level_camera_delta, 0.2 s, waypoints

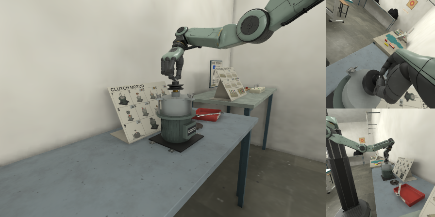R 48 49 714, -6 99 -9, -54 -10 -84, 3, tips 22 38 128, 24 69 130, 8 52 87, -13 48 77. Base. Camera 337, -1 24 97, 100 4 0

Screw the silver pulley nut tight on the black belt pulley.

R501500501500508500497t501506497i501493497m500500496r500500498 B500500500
